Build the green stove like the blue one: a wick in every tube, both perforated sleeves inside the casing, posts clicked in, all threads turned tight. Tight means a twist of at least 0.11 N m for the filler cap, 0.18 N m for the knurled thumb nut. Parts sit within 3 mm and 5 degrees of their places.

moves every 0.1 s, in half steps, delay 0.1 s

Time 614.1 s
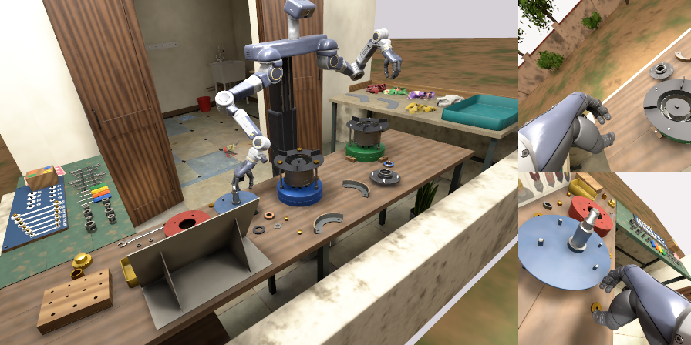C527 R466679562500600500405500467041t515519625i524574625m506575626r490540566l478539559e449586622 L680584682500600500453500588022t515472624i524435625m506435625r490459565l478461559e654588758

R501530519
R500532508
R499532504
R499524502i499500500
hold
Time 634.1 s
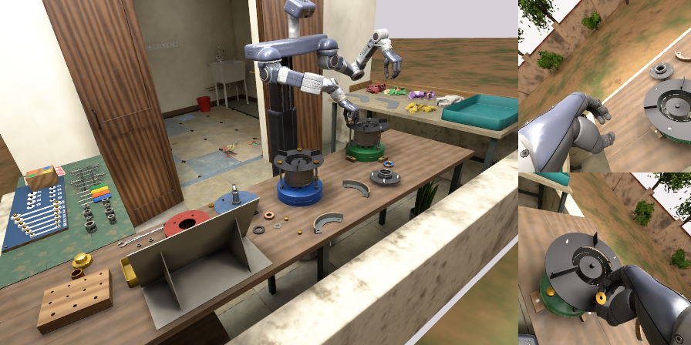C527 R620637651501600499590499456015t515530624i524562625m506557625r490543556l478542551e555567598 L681584682500600500453500588022t515472624i524435625m506435625r490459565l478461559e654588758

R499502502
R497502503
R495502505
R493502504
R491502502
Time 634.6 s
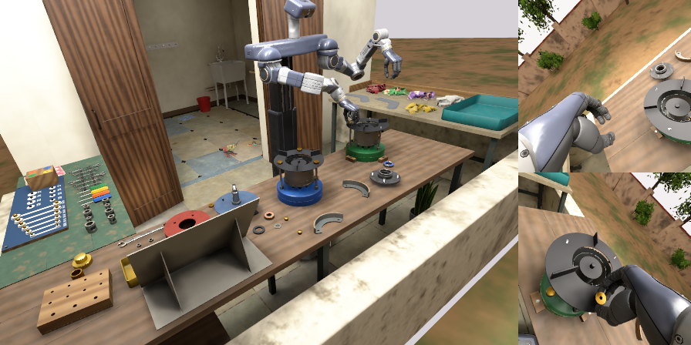C527 R620637652501600499590499456015t515530624i524562625m506557625r490543556l478542551e556567598 L681584682500600500453500588022t515472624i524435625m506435625r490459565l478461559e654588758

R492502500
R492502498
R495502497i497489497m500497499
R499502496
R502500499
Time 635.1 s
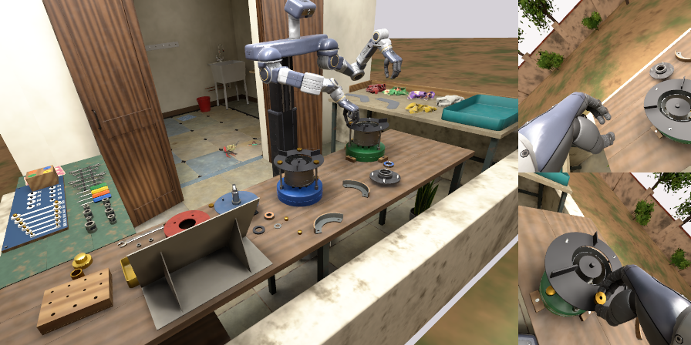C527 R619638651501600499590499456015t515530624i524562625m506557625r490543556l478542551e555568598 L681584682500600500453500588022t515472624i524435625m506435625r490459565l478461559e654588758

R504498501
R503498505
R500498506
R498498508
R496500507501500498500
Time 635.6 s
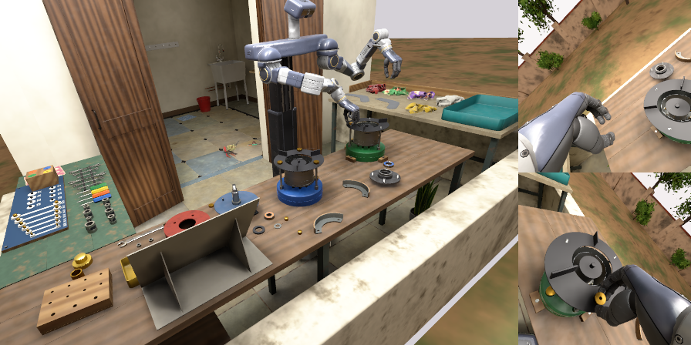C527 R620638651500600499590499456015t515529624i523562625m506556625r490543556l478542551e556568598 L681584682500600500453500588022t515472624i524435625m506435625r490459565l478461559e654587758

R492500506
R493500502
R498502501
hold
R498498501t502510498i499492497m500499499
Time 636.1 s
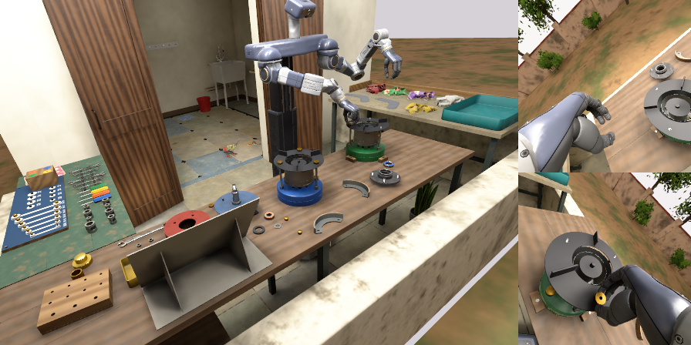C527 R619638651501600499590499456015t514529624i523562625m506556625r490543556l478542551e555568598 L681584682500600500453500588022t515472624i524435625m506435625r490459565l478461559e654588758

Rt502511498i499491497m500498499
Rt502513497m500498498
Rt502510498i499492498m500499499
Rt502512497i499491497m500498499
Rt502513497i498490497
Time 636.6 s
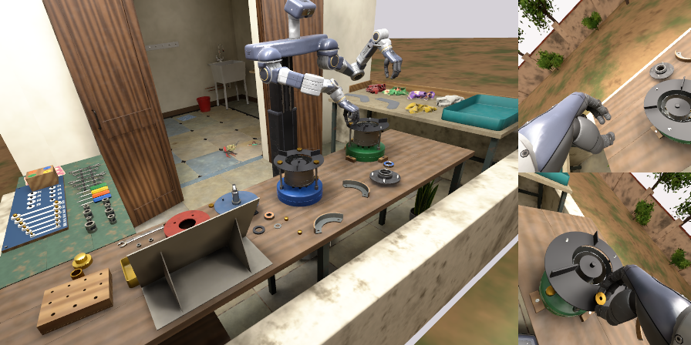C527 R619638651501600499590499456016t514529625i524562625m506557625r490543556l478542551e555568598 L681584682500600500453500588022t515472624i524435625m506435625r490459565l478461559e654588758

Rt502514496m500497498
hold
Rm500497499
hold
hold
